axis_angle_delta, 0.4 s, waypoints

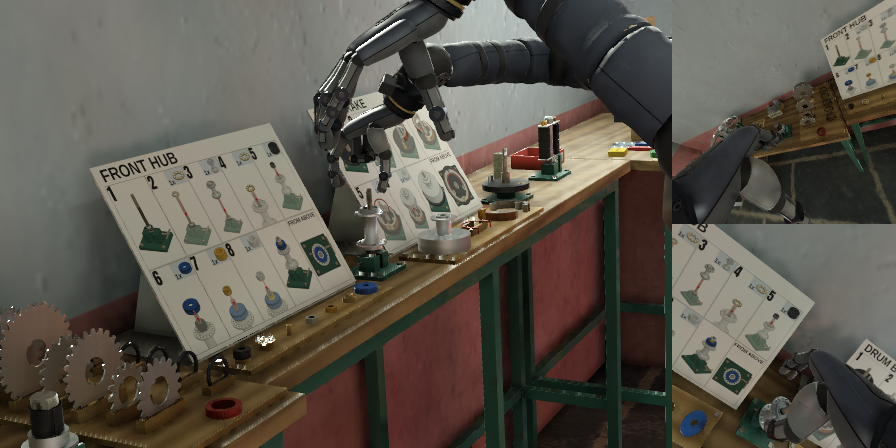R 575 -311 1016, 11 4 -99, 92 -39 9, 66, tips 16 6 124, 24 87 125, 6 87 125, -10 40 66, -21 39 59. L 464 352 1190, 0 0 -100, -100 0 0, 96, tips 15 12 123, 21 -106 124, 4 -106 125, -13 -107 122, -28 -104 102. Base. Camera 362 1483 1353, 14 -97 -22, -99 -13 -7

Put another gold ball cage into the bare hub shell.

right position: 3.6 14.1 -3.5; rotation: -0.33 0.94 -0.02 3.0; gripper: 6.5; thumb: 0.0 -0.1 0.0; index: 0.0 0.0 0.0; middle: 0.0 0.0 0.0; ring: 0.0 0.1 -0.1; little: 0.0 0.0 0.0
left position: 0.0 0.1 0.0
base: 0.0 0.0 0.0
